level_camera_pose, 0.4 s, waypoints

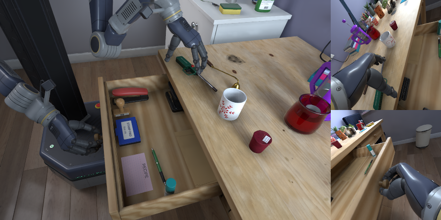R -187 523 370, 77 57 27, 28 9 -96, 25, tips 16 25 124, 21 63 125, 4 68 126, -12 60 122, -28 62 109. L 77 360 558, 0 100 0, -87 0 49, 96, tips 15 12 123, 21 -106 124, 4 -106 125, -13 -107 122, -28 -104 102. Camera 572, 4 72 69, 100 -5 0
R453631342577557527528509404025t500500500i500500500m500500500r500500500l500500500 L519590390500600500413500549096t500500500i500500500m500500500r500500500l500500500

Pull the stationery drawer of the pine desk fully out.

R453631343577557528528509404046t499491500i500514500m500509499r500517500l500516500
